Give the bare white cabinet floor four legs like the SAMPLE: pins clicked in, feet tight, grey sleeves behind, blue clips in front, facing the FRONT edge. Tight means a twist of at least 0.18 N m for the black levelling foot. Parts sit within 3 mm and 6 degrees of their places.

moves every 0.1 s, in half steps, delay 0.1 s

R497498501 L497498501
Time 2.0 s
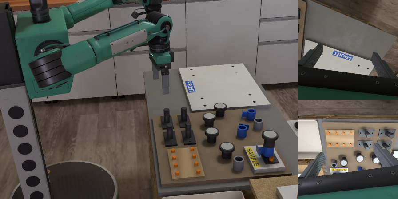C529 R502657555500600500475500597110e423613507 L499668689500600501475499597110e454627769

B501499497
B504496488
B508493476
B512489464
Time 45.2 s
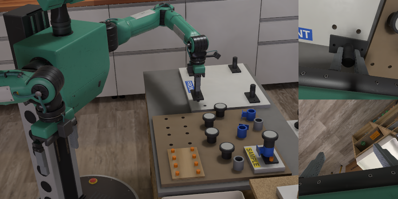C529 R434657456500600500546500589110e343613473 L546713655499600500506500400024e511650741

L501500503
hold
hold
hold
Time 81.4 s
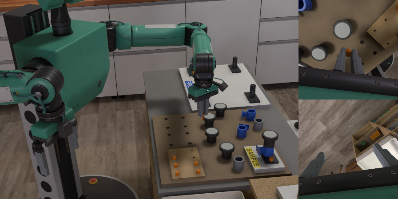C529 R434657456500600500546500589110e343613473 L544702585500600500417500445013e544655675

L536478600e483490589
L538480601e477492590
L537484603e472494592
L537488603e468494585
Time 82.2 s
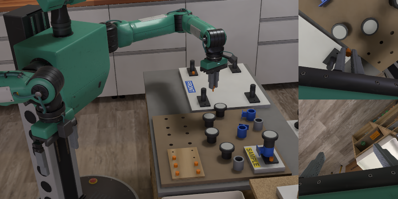C529 R434657456500600500546500589110e343614473 L560696629500600500417500445013e532651715

L537496603
L537496603
L537496603
L537498603
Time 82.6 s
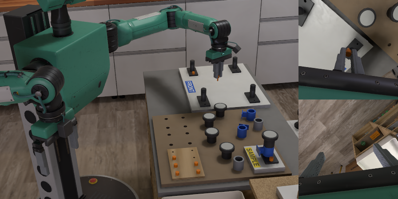C529 R434657456500600500546500589110e343613473 L568695651500600500417500445013e522651730

L537500603e460492544
L537500603
L537498603
L537498603
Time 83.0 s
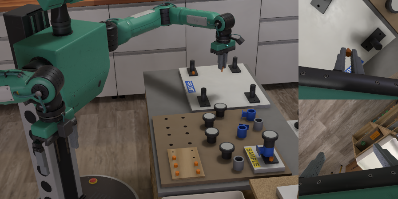C529 R434657456499600500546500589110e343613473 L576695674499600500417499445013e513650739

L537498603501500498500
L537498603
L535498602
L535498602
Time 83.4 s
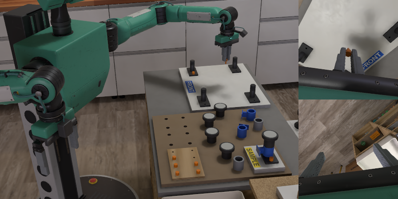C529 R434657456500600500546500589110e343613473 L584695696500600500417499445013e506650745

L538498601
L538498601
L537498603
L535498602
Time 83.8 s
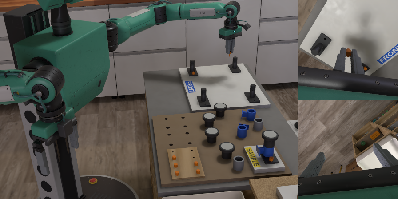C529 R434657456500600500546500589110e343613473 L593695718499600499417499445013e504650747

L535498602
L537498603
Re503500499 L534518592e526498478
L529548576
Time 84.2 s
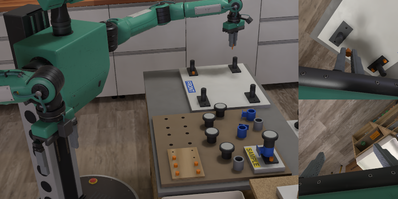C529 R434657456500600500546500589110e343613473 L600696741499600499417498445013e507650744

L522570556
L511582534
L505574516
L501556507
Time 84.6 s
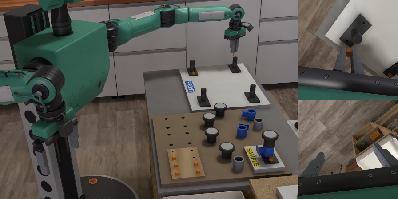C529 R434657456499600500546500589110e343613473 L605712751499600499417499445013e512652740

L499534502501500498500
hold
L497500498
hold
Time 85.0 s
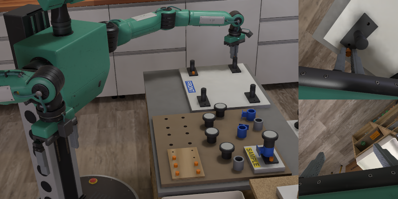C529 R434657456499600500546500589110e343613473 L605718752500600500417500445013e513655739

hold
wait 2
L497496496
hold
hold
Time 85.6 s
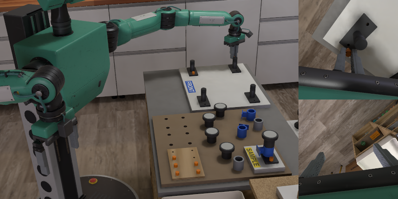C529 R434657456499600500546500589110e343613473 L605718751500600500417500445013e513654739

hold
L498510499
L496520500
L496524500
L497522501
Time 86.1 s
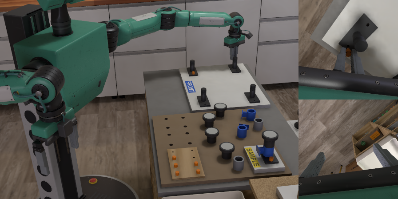C529 R434657456499600500546500589110e343613473 L605721751500600500417500445013e513655739

L498520499
L498518499
L497520501
L497524501
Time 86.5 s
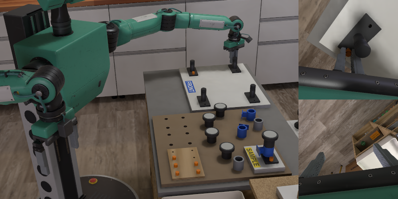C529 R434657456499600500546500589110e343613473 L605725751500600500417500445013e513657739

L498526499
L498524499
L498526499
L498518499
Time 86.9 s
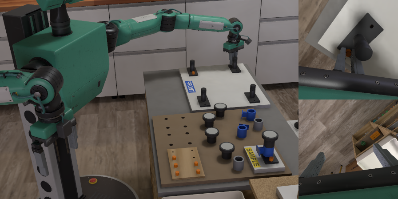C529 R434657456500600500546500589110e343613473 L604728752501600500417501444013e514658738

L498504499
L498494499
hold
L498492499
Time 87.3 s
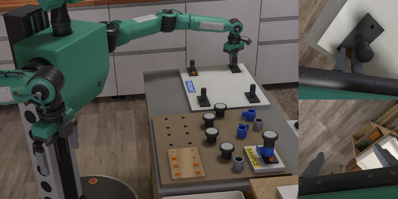C529 R434657456499600500546500589110e343613473 L604728752500600500417500444013e514658738

hold
hold
L499494497501500498521
L499496497
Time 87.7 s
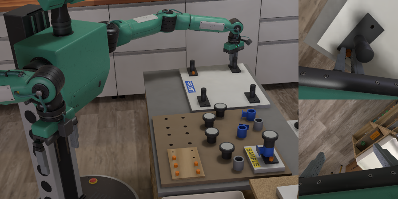C529 R434657456499600500546500589110e343613473 L604728752500600500417500445014e513658738

L497498498500500500500
L497496501
L497474501
L498446499
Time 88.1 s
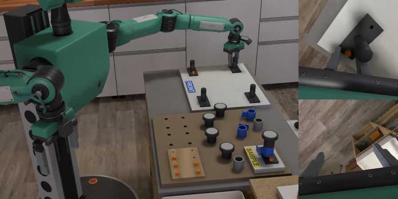C529 R434657456499600500546500589110e343613473 L605728751500600500417500445034e513657738

L497420498
L496404495
L496394491
L493390487
